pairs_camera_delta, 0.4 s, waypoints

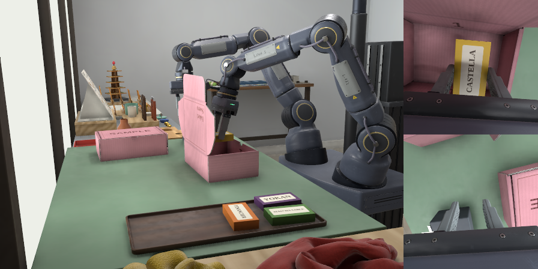R -59 -84 1478, 6 99 13, -98 8 -17, 40. L 52 -2 1286, -23 97 10, -36 -18 92, 55. Base. Camera 377, -2 -98 -21

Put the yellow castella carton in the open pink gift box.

R: position x=+0 y=+0 z=-1 | L: position x=+1 y=+73 z=+18 rotation rx=+0.3 ry=+0.5 rz=+0.5 grip=-2 | base forward=+1 left=+1 turn_left=+0.0
